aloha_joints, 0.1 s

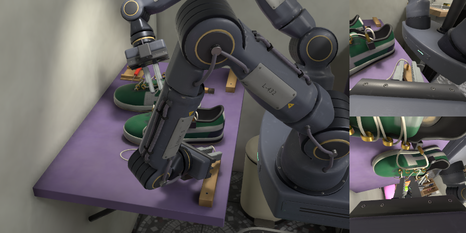R joints -10 46 -2 78 22 78 -97, 468 -18 125, -40 57 -72, -92 -29 27, 13. L joints 10 43 -15 113 32 78 19, 289 138 47, -47 -80 -37, -86 51 0, 18. Torso joints 473. Base. Camera 210 913 645, 18 -82 -54, -98 -22 0
[0.173, 0.742, -0.258, 1.975, 0.553, 1.358, 0.325, 0.16, -0.183, 0.804, -0.031, 1.365, 0.383, 1.368, -1.697, 0.12, 0.473, 0.000, 0.000, 0.000]

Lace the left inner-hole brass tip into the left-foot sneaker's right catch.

[0.173, 0.742, -0.258, 1.975, 0.553, 1.358, 0.325, 0.00, -0.183, 0.804, -0.031, 1.365, 0.383, 1.368, -1.697, 0.12, 0.473, 0.000, 0.000, 0.000]
